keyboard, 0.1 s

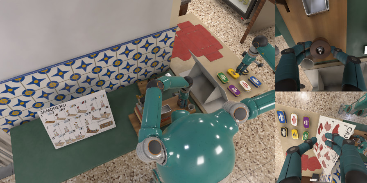R 641 991 846, -1 100 0, -77 -1 -64, 20, tips 0 -19 145, 12 18 147, -12 18 146. L 301 1262 787, -1 100 -1, -16 1 99, 45, tips 0 30 145, 12 -31 146, -12 -31 146. Base. Camera 1336, -1 82 57, 100 1 0

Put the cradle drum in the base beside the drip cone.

L> f5 s1 x15 thumb 0 6 3 index 0 -4 2 middle 0 -5 2
